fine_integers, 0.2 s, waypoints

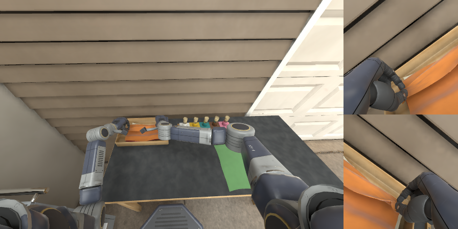R 588 66 74, 26 12 -96, 96 10 27, 0, tips 15 48 122, 15 61 125, 7 45 63, -10 43 56, -22 42 51. L 581 264 73, 26 -12 -96, -96 10 -27, 0, tips 16 -43 122, 16 -58 124, 7 -45 63, -10 -43 56, -22 -42 51. Base. Camera 115 -2 672, 70 -3 -72, -4 -100 0
58841,6604,7357,19883,22392,3996,0,1508,4767,12203,1547,6141,12471,686,4473,6255,-1042,4325,5602,-2188,4169,5052,58100,26449,7277,-19954,22424,-4022,0,1638,-4334,12199,1605,-5773,12367,655,-4484,6260,-1022,-4317,5586,-2207,-4202,5086,0,0,0

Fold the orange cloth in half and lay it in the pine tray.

57579,6610,6953,19924,22434,3911,0,1638,5778,11800,1785,4754,11967,682,4458,6331,-1063,4350,5594,-2131,4125,5114,56733,26465,6832,-19997,22473,-3880,0,1645,-5305,11785,1746,-4694,11970,648,-4444,6308,-1035,-4344,5577,-2162,-4187,5109,12,0,-2
